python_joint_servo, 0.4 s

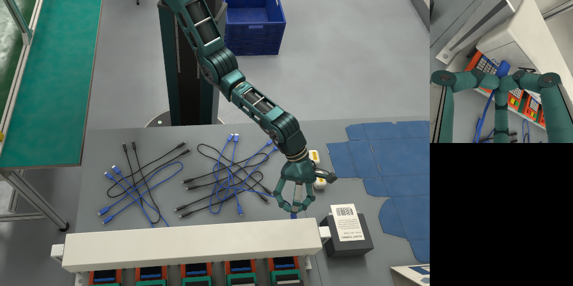R joints -60 41 55 5 -50 92, 481 546 175, 78 18 -61, 46 -81 36, 1, tips 0 -12 136, 4 2 136, -8 5 138. Torso joints 729. Base. Camera 887 429 1086, -50 -15 -85, -35 94 4
arm.servo_j([-1.054, 0.715, 0.958, 0.088, -0.870, 1.612])
arm.gripper.move(0.001)
arm.move_thumb(0.000, -0.012, 0.136)
arm.move_index(0.004, 0.002, 0.136)
arm.move_middle(-0.008, 0.005, 0.138)
torso.move(0.729)
base.move(0.000, 0.000, 0.000)

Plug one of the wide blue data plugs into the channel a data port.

arm.servo_j([-1.069, 0.668, 1.116, 0.070, -0.983, 1.641])
arm.gripper.move(0.027)
arm.move_thumb(0.000, -0.022, 0.137)
arm.move_index(0.018, 0.011, 0.136)
arm.move_middle(-0.019, 0.011, 0.136)
